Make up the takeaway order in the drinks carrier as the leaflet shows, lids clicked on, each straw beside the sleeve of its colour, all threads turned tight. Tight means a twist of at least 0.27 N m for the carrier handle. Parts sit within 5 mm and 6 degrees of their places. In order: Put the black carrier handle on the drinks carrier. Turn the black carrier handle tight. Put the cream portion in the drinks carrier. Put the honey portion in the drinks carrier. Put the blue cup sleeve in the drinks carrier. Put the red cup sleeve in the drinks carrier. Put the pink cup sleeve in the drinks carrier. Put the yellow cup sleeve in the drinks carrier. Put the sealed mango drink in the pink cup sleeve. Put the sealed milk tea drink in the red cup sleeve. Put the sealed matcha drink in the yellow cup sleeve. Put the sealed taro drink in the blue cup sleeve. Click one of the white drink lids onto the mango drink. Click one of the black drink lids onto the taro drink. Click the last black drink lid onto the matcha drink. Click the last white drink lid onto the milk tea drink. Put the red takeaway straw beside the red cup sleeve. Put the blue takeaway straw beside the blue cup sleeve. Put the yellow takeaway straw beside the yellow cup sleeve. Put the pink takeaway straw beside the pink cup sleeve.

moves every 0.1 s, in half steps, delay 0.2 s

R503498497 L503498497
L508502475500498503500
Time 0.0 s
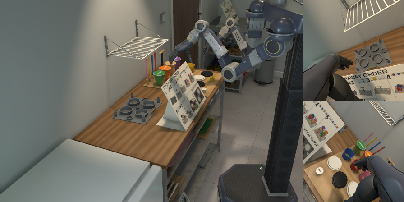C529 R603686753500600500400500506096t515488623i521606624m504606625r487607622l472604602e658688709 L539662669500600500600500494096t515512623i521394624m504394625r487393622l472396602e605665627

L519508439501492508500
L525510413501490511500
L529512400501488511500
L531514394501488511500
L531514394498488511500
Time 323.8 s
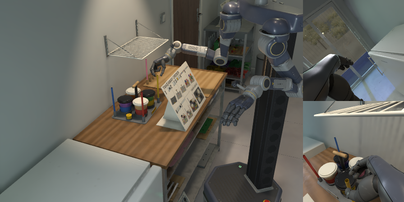C529 R504697708487572432401495514030t515524624i524569625m507569625r491540566l478539560e611679726 L579680526464587466563550559096t515512623i521394624m504394625r487393622l472396602e679676592

R480542574510534496500
R483552574510534496500
R489552573508534497500
R496548573506534499500
R502542574505536497500
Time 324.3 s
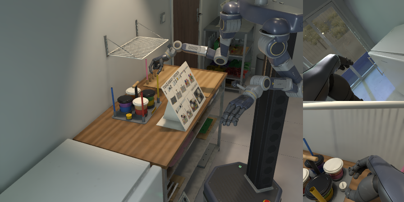C529 R499704728471577444409496541030t515524624i524569625m507569625r491540566l478539560e612679726 L579679526464587466563550559096t515512623i521394624m504394625r487393622l472396602e679676592

R505538575505536497500e494512480
R506534577505536497500
R506530577504534495500
R502524579504534495500
R498518579504534495500
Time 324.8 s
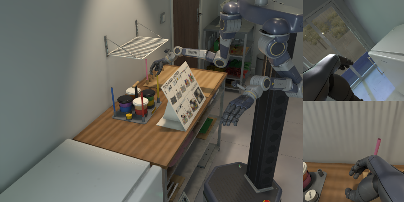C529 R498716750457581459427496569030t515524624i524569625m507569625r491540566l478539560e611682721 L579680526464587466563550559096t515512623i521394624m504394625r487393622l472396602e679676592

R494510581504534495500
R484496576501532494500
R470480566500530493500
R464486544500528493500
R463512516500524496500e453480511
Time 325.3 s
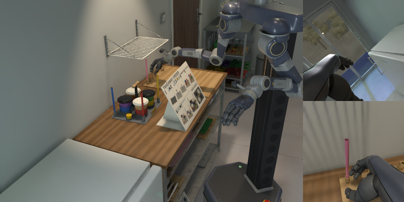C529 R496721773451584476452498588030t515524624i524569625m507569625r491540566l478539560e603679726 L579679526464587466563550559096t515512623i521394624m504394625r487393622l472396602e679676592

R471522499501516497500
hold
hold
hold
hold
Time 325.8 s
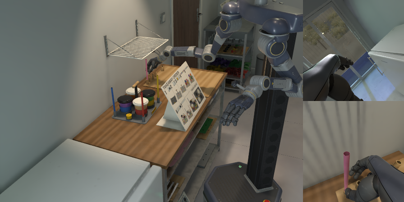C529 R487722779451586484468500595030t515524624i524569625m507569625r491540566l478539560e593674729 L579680526464587466563550559096t515512623i521394624m504394625r487393622l472396602e679676592

hold
hold
R501498497
hold
hold
hold
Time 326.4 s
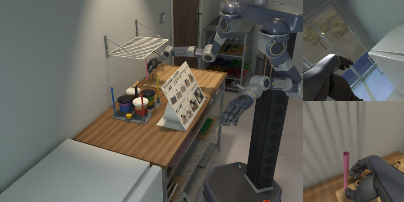C529 R487722779451586484468500595030t515524624i524569625m507569625r491540566l478539560e593674729 L579680526464587466563550559096t515512623i521394624m504394625r487393622l472396602e679676592

R497518495
R490536492
R487534491
R491522496
R496510498
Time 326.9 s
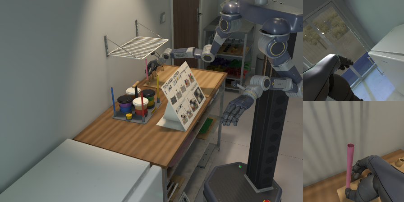C529 R486727778451586484468500595030t515524624i524569625m507569625r491540566l478539560e591674728 L579679526464587466563550559096t515512623i521394624m504394625r487393622l472396602e679676592

hold
R503498498
hold
Rt500503500i500496500m500496500
Rt500504500i500495500m500495500
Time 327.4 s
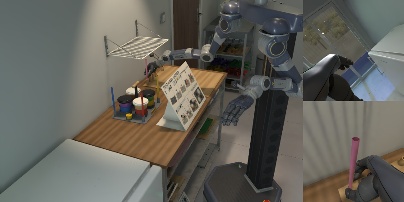C529 R484730777451586484468500595030t515524624i524569625m507569625r491540566l478539560e589674728 L579679526464587466563550559096t515512623i521394624m504394625r487393622l472396602e679676592

Ri500495500m500495500
Rt499504500i500495500m500495500
Ri500495500m500495500
Rt500503500i500495500m500495500
Rt500504500i500495500m500495500
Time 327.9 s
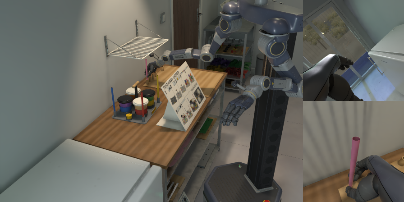C529 R484730777451586484468500595018t515529624i524563625m507562625r491540566l478539560e589674728 L579680526464587466563550559096t515512623i521394624m504394625r487393622l472396602e679676592

Rt500504500i500495500m500495500
Rt500504500i500494500m500494500
Rt500504500i500494500m500494500
Rt500501500i500497500m499499500
Rt500505498i499498498m499498498r499500499l501500499
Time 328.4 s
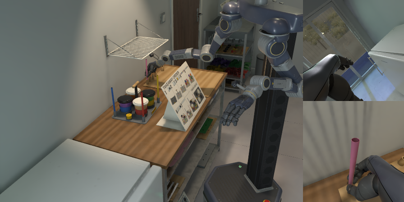C529 R484730777451586484468500595006t515534624i524555626m507555626r491540566l478539560e589674728 L579680526464587466563550559096t515512623i521394624m504394625r487393622l472396602e679676592

Rt501505498r500500497l501500497
Rt501507499i499497499m500497499
R502494499t501506499r500500497
R502476499m500496499r500501498l500501498
R503454501i499496499
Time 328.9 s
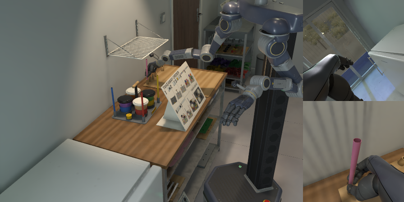C529 R484730777451586484468500595005t515535624i524555626m506554626r491540563l479539557e589674728 L579680526464587466563550559096t515512623i521394624m504394625r487393622l472396602e679676592

R503446498
R503450498r499501499l500500499
R502470499
hold
hold
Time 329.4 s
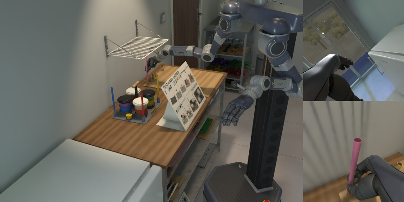C529 R485719777451586484468499595004t515535624i524554626m506554626r490541561l479540555e591674728 L579679526464587466563550559096t515512623i521394624m504394625r487393622l472396602e679676592

R502498499
Re504496507
Re509490518
Re510484524
Re511480529
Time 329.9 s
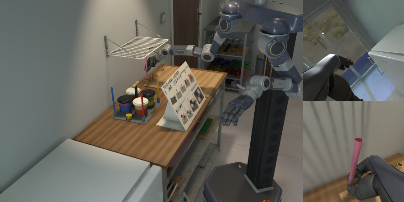C529 R484719777451586484468500595004t515535624i524554626m506554626r490541561l478540555e591673729 L579680526464587466563550559096t515512623i521394624m504394625r487393622l472396602e679676592

Re509478530
Re507478531
Re507476531
Re505472530
Re504478521
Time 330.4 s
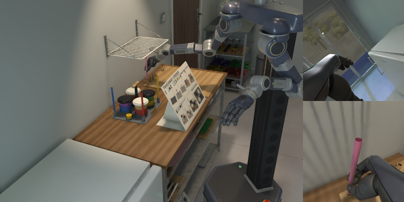C529 R484719778451586484468499595004t515535624i524554626m506554626r490541561l478540555e593668737 L579680526464587466563550559096t515512623i521394624m504394625r487393622l472396602e679676592

hold
hold
hold
R506498468500496500500
R509502440500490500500
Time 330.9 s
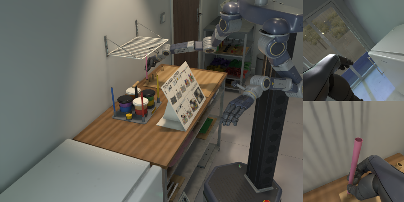C529 R484718778451586484468500595004t515535624i524554626m506554626r490541561l478540555e594664741 L579680526464587466563550559096t515512623i521394624m504394625r487393622l472396602e679676592

R511512432500478500500e526516493
R510522433500468500500e524504501
R507528444500466500500e519496507
R505524452500466500500
R498506447500472500500
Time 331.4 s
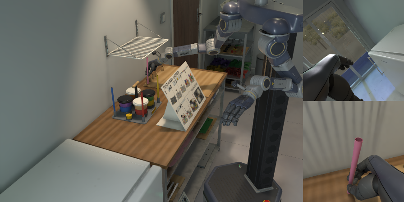C529 R486722762455586475451499587004t515535624i524554626m506554626r490541561l478540555e599667740 L579679526464587466563550559096t515512623i521394624m504394625r487393622l472396602e679676592

R493492440498478501500
R499496465498478501500
R503506493500480500500
R476504484500486500500e466474514
R444496455500492500500e439482496
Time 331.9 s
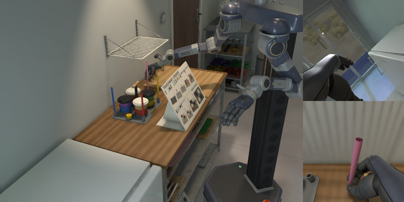C529 R486725750462586465431500573004t515535624i524554626m506554626r490541561l478540555e600665742 L579680526464587466563550559096t515512623i521394624m504394625r487393622l472396602e679676592

R429488436500498500500e432494479
R429480431500504500500e434502470
R432476429500508500500e434500466
R436474432500508500500e434496463
R444480441501506502500e438492465
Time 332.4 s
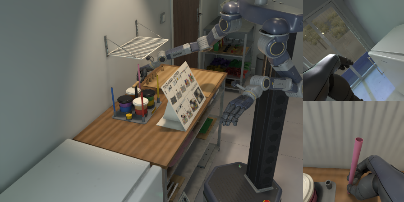C529 R469723736464586463429500570004t515535624i524554626m506554626r490541561l478540555e586661740 L579680526464587466563550559096t515512623i521394624m504394625r487393622l472396602e679676592

R453488451501504502500
R474492474
R495496492
hold
hold
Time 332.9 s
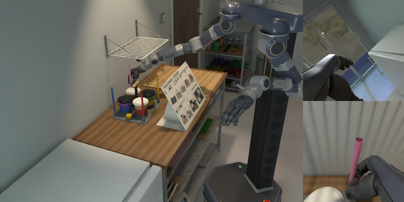C529 R457719723463586465432500573004t515535624i524554626m506554626r490541561l478540555e572659732 L579680526464587466563550559096t515512623i521394624m504394625r487393622l472396602e680676592

R502498499
hold
R501498497502500499500
R502500499505500497500
R502500499507500496500
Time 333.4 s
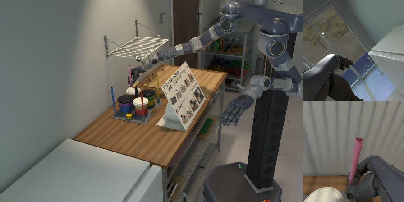C529 R457719723462586465432500573004t515535624i524554626m506554626r490541561l478540555e571659732 L579679526464587466563550559096t515512623i521394624m504394625r487393622l472396602e680676592

hold
hold
R503500501
R504504500
R504512500
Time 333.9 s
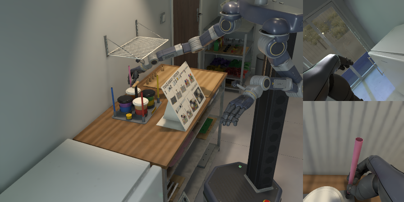C529 R457720723464588468432499573004t515535624i524554626m506554626r490541561l478540555e570659731 L579680526464587466563550559096t515512623i521394624m504394625r487393622l472396602e680676592

R502516499
R502510499
R503502498
hold
hold
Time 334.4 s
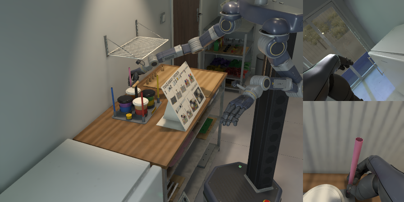C529 R457723723464588468431499573004t515535624i524554626m506554626r490541561l478540555e570660730 L579680526464587466563550559096t515512623i521394624m504394625r487393622l472396602e680676592

hold
hold
R502516499
R502534499
R502536499
R502528499
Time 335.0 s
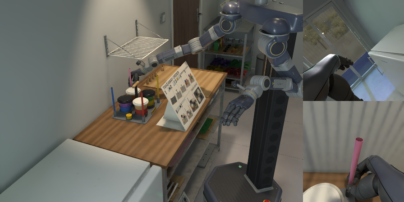C529 R457726724465588468432499573004t515535624i524554626m506554626r490541561l478540555e570660729 L579679526464587466563550559096t515512623i521394624m504394625r487393622l472396602e680676592

R503516501
hold
hold
hold
Rt501504499m500498499
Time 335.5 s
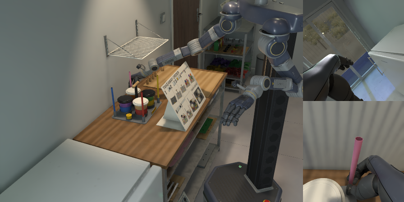C529 R457731724464588468431499573004t515535624i524554626m506554626r490541561l478540555e568661726 L579679526464587466563550559096t515512623i521394624m504394625r487393622l472396602e680676592

Rt500501500i500499500m500499500
Rt500499500i500501500m500501500
Rt500498500i500502500m500502500
Rt500497500i500504500m500504500
Rt500496500i500505500m500505500
Rt500490500i500513500m500513500r500500502l500500502
Rt500494500i499510500
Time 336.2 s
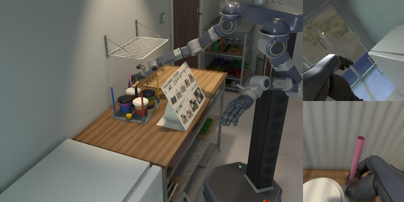C529 R457731724464588468432499573009t515532625i524556626m506556626r490541561l478540555e568662726 L579680526464587466563550559096t515512623i521394624m504394625r487393622l472396602e679676592

Rt500497500m500507500r500500502
Rr500500502l500500502
Ri500500499r500500502
hold
R502494499r500499501l501500501
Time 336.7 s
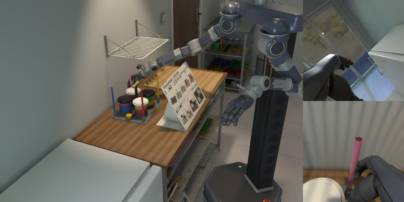C529 R457731724464588468432499573028t515525625i523568626m507568626r490541563l478540557e568662726 L579679526464587466563550559096t515512623i521394624m504394625r487393622l472396602e680676592

R507482503r500499501
R514470510e518494524
R531472530498496501500l500499501e532494539
R546478554497492499500
R556490571496488498500
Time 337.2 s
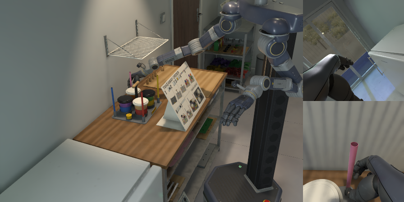C529 R458728725464588468432499573027t515526625i523568625m507568626r490540566l479540559e570661729 L579680526464587466563550559096t515512623i521394624m504394625r487393622l472396602e680676592

R558502577496486498500
R551518577495488496500
R534530566496494490500
R498538523502504485500
R470536479509514485500
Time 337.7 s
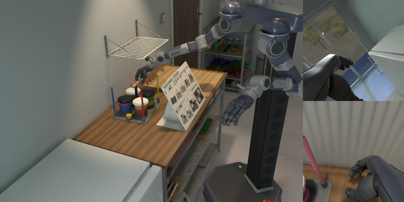C529 R472728744470587462425503566027t515526625i523568625m507568626r490540566l478539560e583659740 L579679526464587466563550559096t515512623i521394624m504394625r487393622l472396602e680676592

R496504474513514494500e486486504
R539470490510510505500
R557456497501506513500
R550458493496502519500
R529472494495500515500
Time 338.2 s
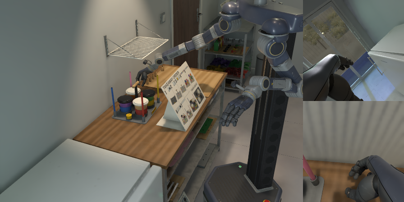C529 R474732745473592470431503572027t515526625i523568625m507568626r490540566l478539560e581657741 L578680526464587466563550559096t515512623i521394624m504394625r487393622l472396602e679676592

R508490495
hold
R500500496
hold
hold
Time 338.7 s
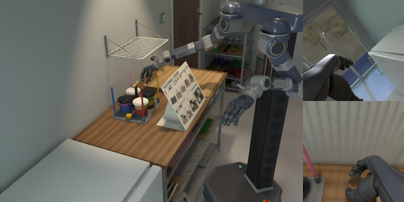C529 R480726744464588468432499573027t515526625i523568625m507568626r490540566l478539560e593661743 L579680526464587466563550559096t515512623i521394624m504394625r487393622l472396602e679676592

hold
hold
R503498501
hold
hold
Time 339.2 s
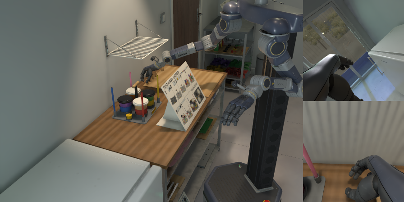C529 R480726744464588468432499573027t515526625i523568625m507568626r490540566l478539560e593661743 L579679526464587466563550559096t515512623i521394624m504394625r487393622l472396602e679676592

hold
hold
hold
hold
hold
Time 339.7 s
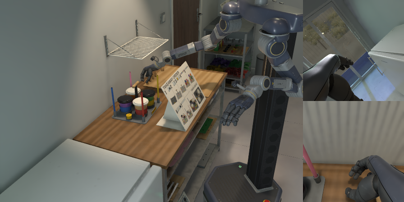C529 R480725744464588468431499573027t515526625i523568625m507568626r490540566l478539560e593661744 L579679526464587466563550559096t515512623i521394624m504394625r487393622l472396602e679676592

hold
hold
hold
hold
hold
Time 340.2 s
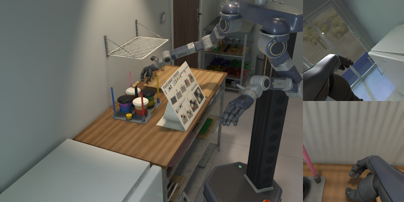C529 R480726744464588468431499573027t515526625i523568625m507568626r490540566l478539560e593661744 L579680526464587466563550559096t515512623i521394624m504394625r487393622l472396602e679676592

done
